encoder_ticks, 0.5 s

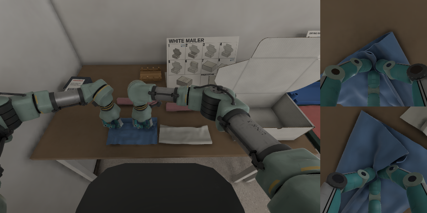R joints 71 -2 -92 72 102 -99 -74, 489 85 17, 1 0 -100, -100 1 -1, 6, tips 0 -6 145, 10 8 147, -10 8 147. L joints 72 42 -93 98 -134 91 31, 489 227 16, 2 0 -100, 100 0 2, 9, tips 0 12 144, 10 -6 146, -11 -6 146. Torso joints 394. Base. Head 0 50. Camera 102 2 624, 64 0 -77, 0 -100 0
2857,2028,998,2867,3207,922,1210,6,0,-6,145,10,8,147,-10,8,147,2862,2529,992,3169,519,3086,2404,9,0,12,144,10,-6,146,-11,-6,146,394,0,0,2048,2049,2616

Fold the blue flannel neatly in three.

2855,2027,997,2865,3204,923,1208,0,0,-1,142,11,6,146,-10,6,146,2860,2528,991,3167,518,3085,2404,17,0,26,146,10,-6,147,-10,-6,146,394,0,0,2048,2048,2616
